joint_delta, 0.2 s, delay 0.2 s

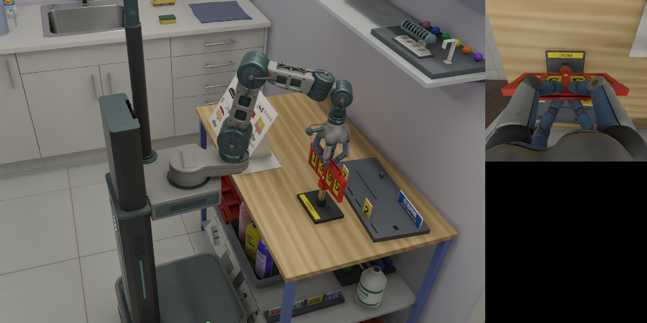R joints 12 20 3 104 -2 74 -73, 508 -205 1051, -1 2 -100, 73 69 1, 19, tips 0 -19 155, 19 0 157, 0 19 156, -19 0 156. Torso joints 591. Base. Camera -338 -1370 2093, 32 73 -61, 93 -38 4

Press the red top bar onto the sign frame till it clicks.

R500498498491500510501485t500523486i461500471m500463473r539500471 B500500500
